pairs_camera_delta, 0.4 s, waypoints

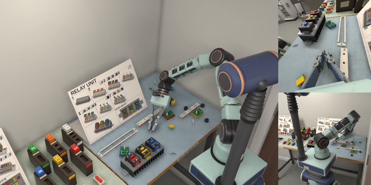R 70 184 1871, -31 94 -12, -93 -27 25, 8. Base. Camera 1382, 4 -76 -65

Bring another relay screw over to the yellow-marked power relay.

position x=-8 y=-13 z=-26 rotation rx=+5.4 ry=+8.4 rz=+3.6 grip=-1
